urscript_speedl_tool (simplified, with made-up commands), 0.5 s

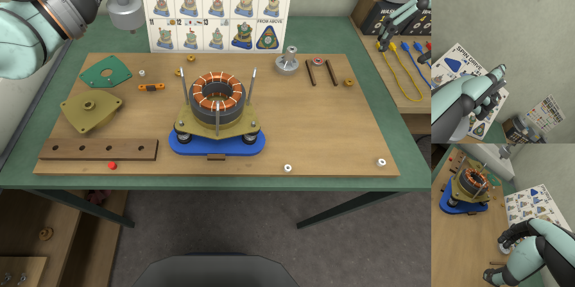R 304 214 293, 0 100 0, -81 0 58, 45, tips 12 11 104, 20 68 105, 6 68 105. L -97 126 352, 98 -15 10, 10 -1 -100, 0, tips 54 -81 67, 19 -39 47, 4 -38 45. Base. Head 0 46. Camera 1239, 0 87 49, 100 0 0

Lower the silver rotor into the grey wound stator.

right: speedl(in_tool([0.000, -0.002, 0.000, 0.00, 0.00, 0.00]), a=5)
right: rq_move(113)
right: set_thumb([0.000, 0.000, 0.000])
right: set_index([0.000, 0.000, 0.000])
right: set_middle([0.000, 0.000, 0.000])
left: speedl(in_tool([-0.038, 0.093, 0.195, 0.33, -0.01, 0.06]), a=5)
left: rq_move(255)
left: set_thumb([-0.007, -0.003, 0.000])
left: set_index([0.000, 0.000, 0.000])
left: set_middle([0.000, 0.000, 0.000])
set_base([0.000, 0.000, 0.000])
set_head([0.00, 0.00])
